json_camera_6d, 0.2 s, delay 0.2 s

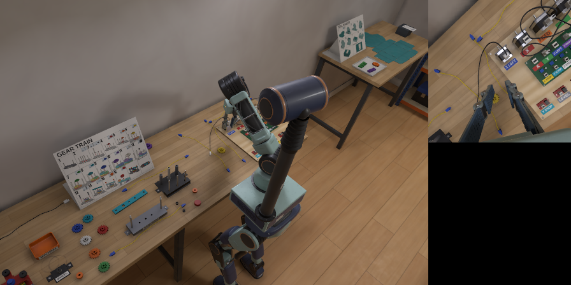R 82 -102 1882, -15 62 77, 94 -14 30, 32. Base. Camera 1384, 9 -70 -71
{"arm": {"position": [0.082, -0.102, 1.882], "rotation": [-0.294, -0.770, 0.566, 0.945, -0.143, 0.295], "gripper": 0.032}, "base": [0.000, 0.000, 0.000]}

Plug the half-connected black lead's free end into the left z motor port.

{"arm": {"position": [0.032, -0.085, 1.868], "rotation": [-0.089, -0.401, 0.912, 0.993, 0.035, 0.113], "gripper": 0.032}, "base": [0.000, 0.000, 0.000]}
